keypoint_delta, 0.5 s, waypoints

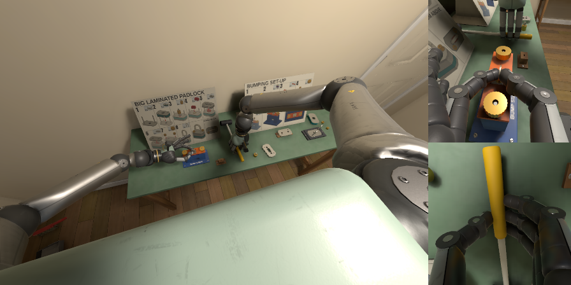R 137 722 397, 1 100 -6, -96 -1 -27, 12, tips 0 -16 145, 23 13 146, 0 13 147, -23 14 146. L -117 644 342, 89 31 33, 34 4 -94, 0, tips 0 7 144, 23 -78 145, 0 -6 146, -23 -79 145. Base. Head -16 58. Camera 1600, 0 85 52, 100 0 0

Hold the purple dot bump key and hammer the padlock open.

R490501499506497499528500505t500523489i500490496m500485494r500489496 L500500500499500499499501499t500481489i500500500m500530481r500500500 B500500500 E501500
